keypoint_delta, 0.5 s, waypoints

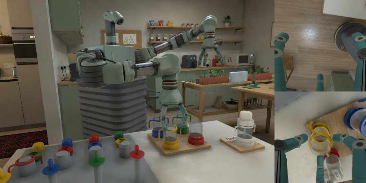R 123 263 703, 0 100 -1, 61 0 79, 63, tips 0 -39 146, 34 20 146, -34 20 147. L 444 37 1144, 0 100 0, -60 0 -80, 142, tips 0 82 147, 71 -41 147, -71 -41 147. Base. Camera 373, -1 17 99, 100 4 0

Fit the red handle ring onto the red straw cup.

R442460485502501495500500507t500499500i500500500m500500500 L500500500500500501501500501 B500500500
